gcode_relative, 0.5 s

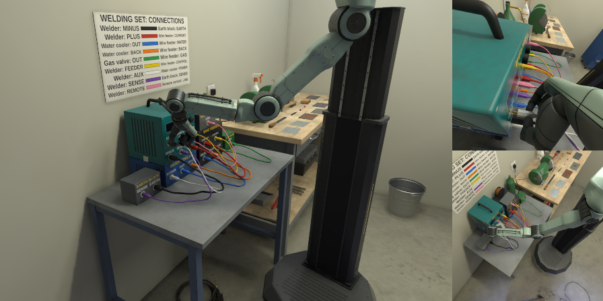R 453 -546 998, 24 -37 -90, -97 1 -26, 1, tips 20 40 128, 25 67 130, 8 54 75, -14 52 68. Base. Camera 1244 469 1480, -69 -63 -37, -67 74 0

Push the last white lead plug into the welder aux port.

G91 G1 X0.9 Y-6.5 Z-0.2 A0.2 B0.2 C0.0 S0.0
